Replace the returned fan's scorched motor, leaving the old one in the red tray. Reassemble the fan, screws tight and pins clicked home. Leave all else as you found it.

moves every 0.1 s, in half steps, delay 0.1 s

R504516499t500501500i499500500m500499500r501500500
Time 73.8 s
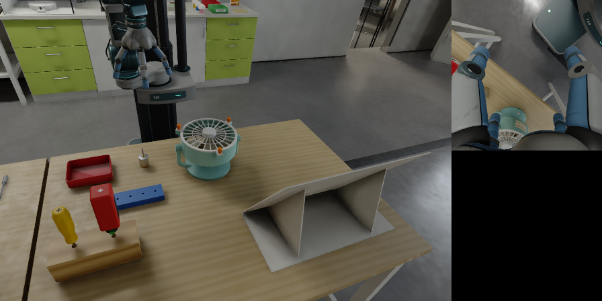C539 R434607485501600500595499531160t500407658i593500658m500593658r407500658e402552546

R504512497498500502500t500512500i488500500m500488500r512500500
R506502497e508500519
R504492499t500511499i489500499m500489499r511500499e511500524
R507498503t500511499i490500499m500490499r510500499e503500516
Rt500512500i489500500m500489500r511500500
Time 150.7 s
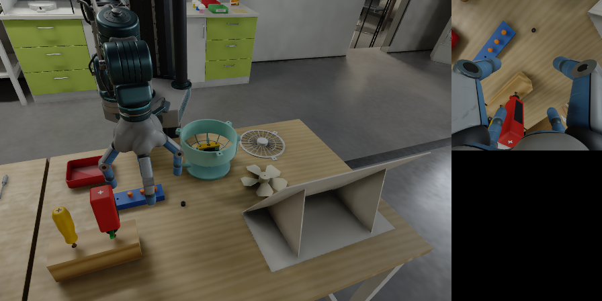C539 R463611361501600497536497407120t500432658i570500658m500571658r430500658e433537428

R449456449t500511500i489500500m500489500r511500500
R432482436t500511500i489500500m500489500r511500500
R430498434502500500500t500512500i489500500m500489500r512500500e472540442
R442504446t500512500i488500500m500488500r512500500e469540447
R458506463t500511500i488500500m500488500r512500500e481528465
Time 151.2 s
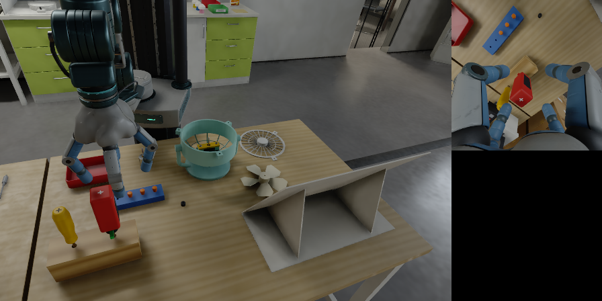C539 R451600348500600500536500407087t500449658i554500658m500555658r446500658e430543417

R480502483t500506500i489500500m500488500r507500500e493512487
R495500495t500503499i494500499m500494499r506500499e497504496
Rt500503499i497500499m500497499e500500498
Rt500506499i493500498m500493498r509500498
Rt500501500i497500500m500497500r502500500
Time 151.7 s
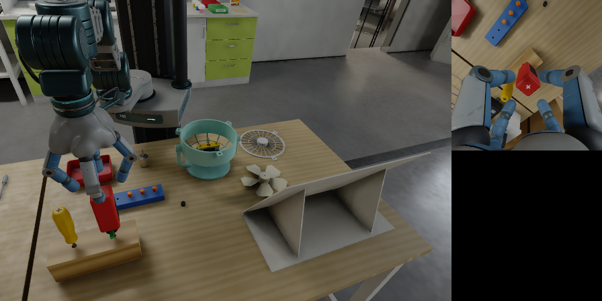C539 R446601343500600500537500407062t500460657i541500657m500542657r458500657e428547412

R504502499t500503499i492500498m500492498r507500498
R504516497500498500500t500497501i502500501m500501501r498500501
R503534495
R501550496m500504501
R500558498t500499500
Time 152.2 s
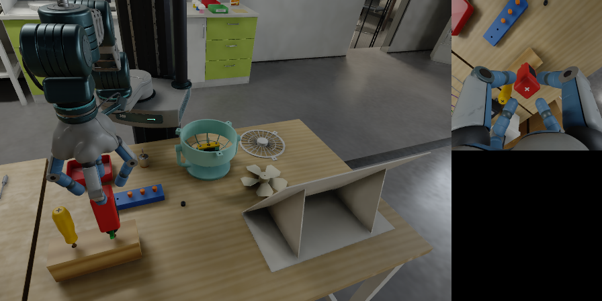C539 R446604343500600500537500407057t500462657i537500657m500537657r462500657e428548412

R500560502
R499558504e442582485
R500546502
R495542507
R499522506
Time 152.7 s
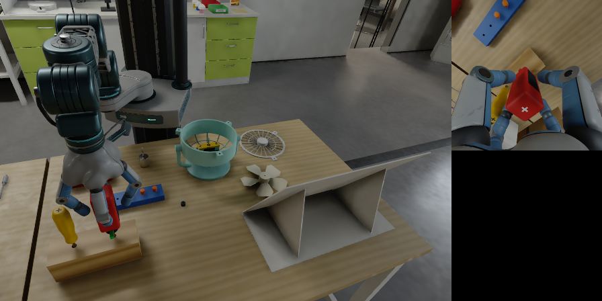C539 R446619342500600500537500407060t500461657i539500658m500540657r461500657e422557410

Re503560493
R498500500
Rt500505500i495500500m500495500r505500500e505560493
Re507562493
Rt500505500i495500500m500495500r505500500e507562493
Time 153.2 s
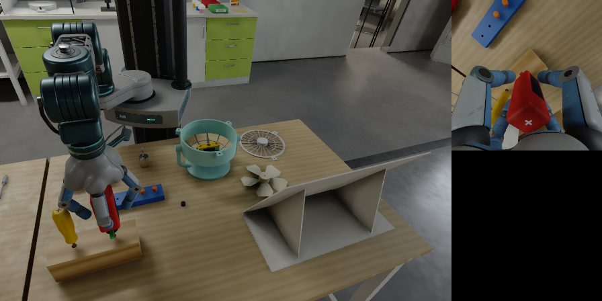C539 R446621343500600500537500407058t500462657i538500658m500539657r461500658e420559410

Rt500505500i495500500m500495500r505500500e507562493
R500500500t500505500i495500500m500495500r505500500e507562493
Rt500505500i495500500m500495500r505500500e507562493
Rt500505500i495500500m500495500r505500500e507562493
Rt500505500i495500500m500501500r500500499e507562493
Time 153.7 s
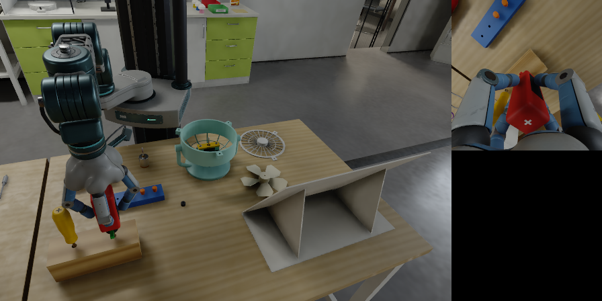C539 R446621343500600500537500407042t500470657i530500658m500532658r469500658e420559410

Rt500505500i495500500m500501500e507562493
Rt500504498i494500497m500492497r508500497e507562493
Rt500511495i482500492m500478491r522500492e507562493
Rt500515492i476500487m500471487r528500488e507562493
Rm500473488e507562493
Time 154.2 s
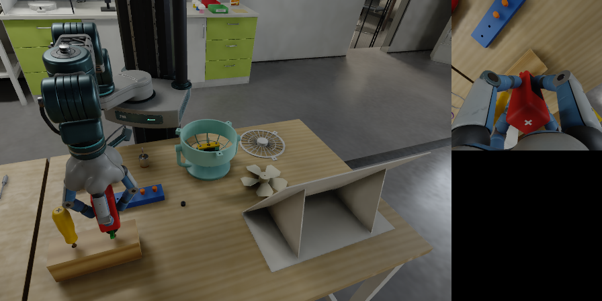C539 R446621343500600500537500407037t500474657i526500657m500530657r471500657e420559410

Re507562493
Re507562493
Re507560493
Re506560491
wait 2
R500472500
R500446500
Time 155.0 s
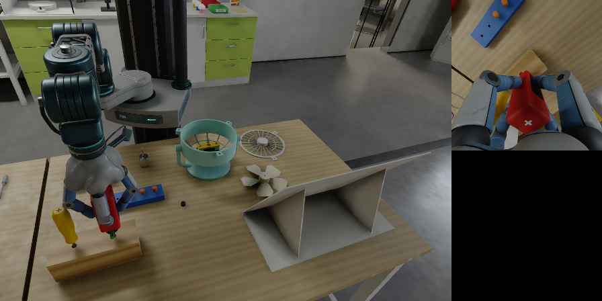C539 R446621343500600500537500407036t500475657i526500657m500530657r471500657e420559410

R500442500t500517492i474501486m499471485r528501486
R500452502t500519491i471501484m499468483r532501484
R500460500t500521489i468501481m499465480r534501481
R500460500i468501481r534501481
R500460502i468501481m499465480r534501481e551432519
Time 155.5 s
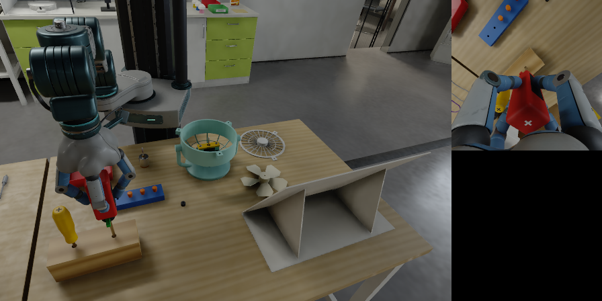C539 R446609343500600500537500407036t500475657i526500657m500530657r471500657e422556410

R507460513i468501481m499465480r534501481e568418535
R521460533e569432548
R521462543e552458549
R514468542e532472539
R522480549e515478536
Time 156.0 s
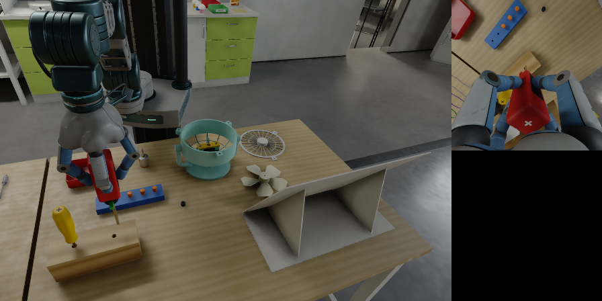C539 R449599347500600500538500407035t500475656i526500657m500530657r471500657e435544417

R528490558i468501481m499465480r534501481e501480538
R528492562i468501481m499465480r534501481e496482540
R535486575i468501481m499465480r534501481
R546480589i468501481m499465480r534501481
R552478600i468501481m499465480r534501481
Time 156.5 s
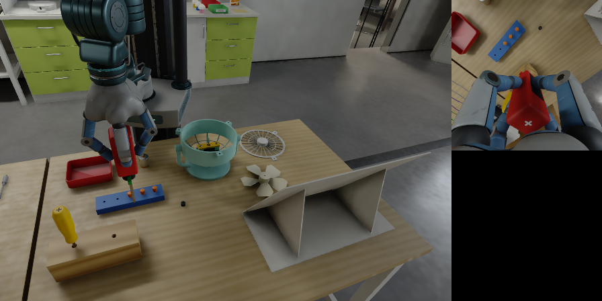C539 R456594361501600499537499407035t500475656i526500657m500530657r471500657e436538427

R552478600i468502481m499465480r534502481
R552478598i468502481m499465480r534502481
R554478599i468502481m499465480r534502481
R553480602i468502481m499465480r534502481
R552484600i468502481m499465480r534502481
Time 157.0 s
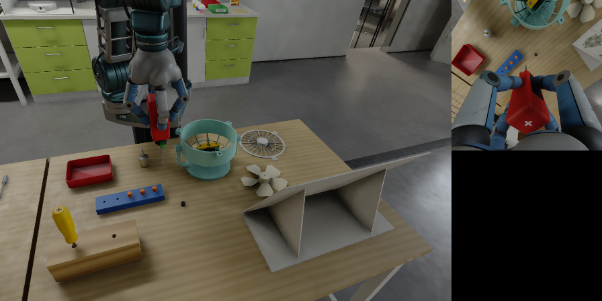C539 R470587387500600499537499407035t500475656i526500657m500530657r471500657e435532443

R554490599i468502481m499465480r534502481
R555496601i468502481m499465480r534502481e506498531
R552498600i468502481m499465480r534502481e510502518
R549500594i468502481m498465480r534502481e511504512
R541508572t500520490i468502481m498465480r534502482e515510493
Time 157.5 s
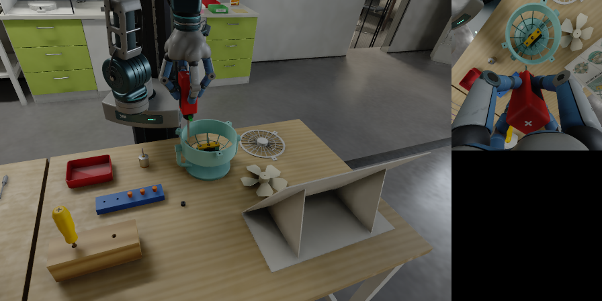C539 R484585413501600499537499407035t500475656i526500657m500530657r471500657e436529455

R527516546i468502481m498465480r534502482
R514522530i468502481m498465480r534502482
R513524526i468502481m498465480r534502482
R509534517i468502481m498465480r534502482
R501538506i468502481m498465480r534502482
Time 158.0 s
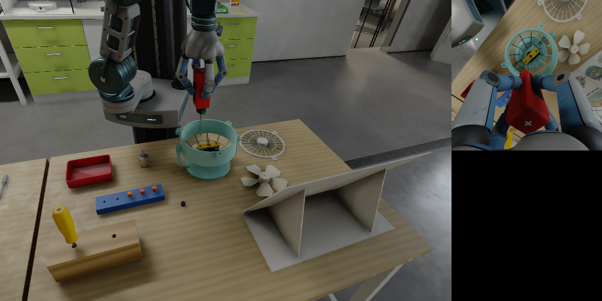C539 R491589426500600499537499407035t500475656i526500657m500530657r471500657e440533453

R496524501i468502481m498465480r534502481
R500506502i468502481m498465480r534502481
Ri468502481m498465480r534502482
Ri468502481m498465480r534503482
R498500498i468503481m498465480r534503481
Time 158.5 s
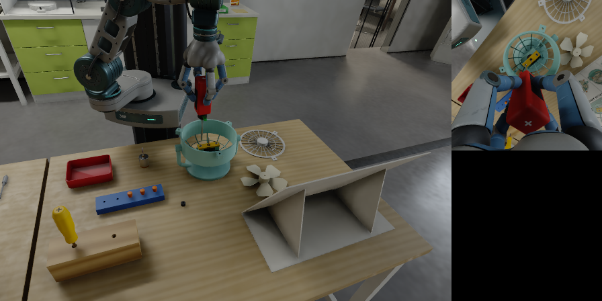C539 R492595427500600500537500407035t500475656i526500657m500530657r471500657e440538454

R497506496i468503481m498465480r534503481
R495510495i468503481m498464480r534503481
R495510497i468503481m498464480r534503481
R498510498i468503481m498464480r534503481
R500512500i468503481m498464480r534503481
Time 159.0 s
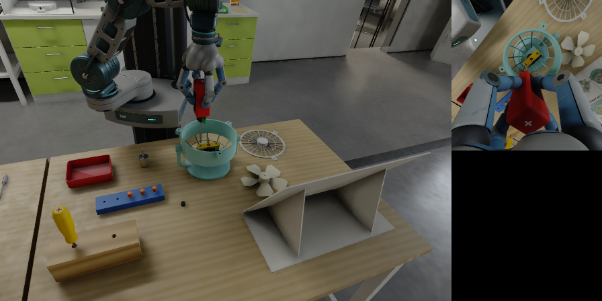C539 R491597426500600500537500407035t500475656i526500657m500529657r471500657e440540454

R500512500i468503481m498464480r534503481
R500510500i468503481m498464480r534503481
R500510500i468503481m498464479r534503481
R500510500i468503481m498464479r534503481
R500512500i468503481m498465480r534503481
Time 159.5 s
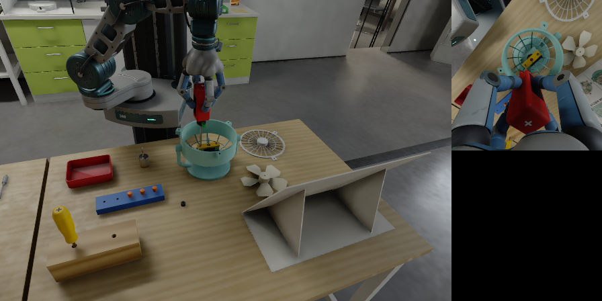C539 R491600426500600500537500407035t500475656i526500657m500529657r471500657e441544455

R500512500i468503481m498465480r534503482
Ri468503481m498465480r534503482
hold
R500510498
hold
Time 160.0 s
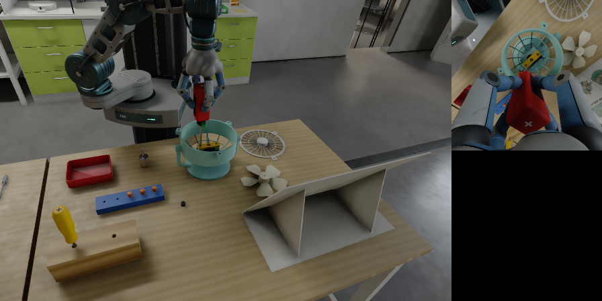C539 R491600426501600500537499407035t500475656i525500657m500529657r471500657e440544455

R502508500
hold
hold
hold
R500510498
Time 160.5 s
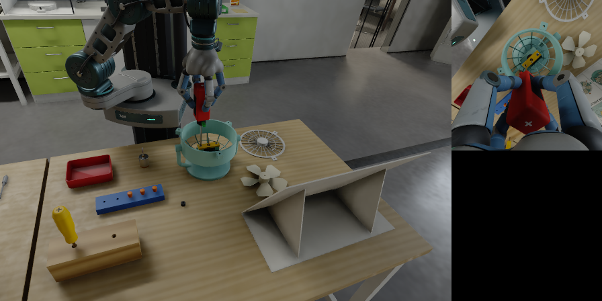C539 R491600426501600500537499407035t500475656i525500657m500529657r471500657e440544455

hold
hold
hold
R500510500
hold
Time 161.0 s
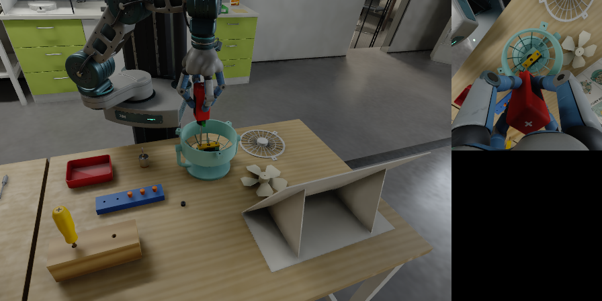C539 R491599426501600500537499407035t500475656i525500657m500529657r471500657e440544455

hold
R502510498t500521489m500466481r534500481
hold
hold
R500510500
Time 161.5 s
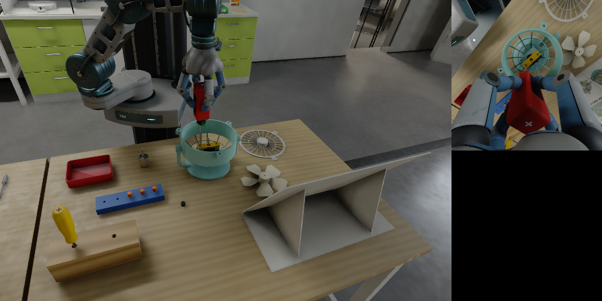C539 R491599426501600500537499407035t500475656i525500657m500529657r471500657e440543455

hold
hold
hold
hold
R502510498
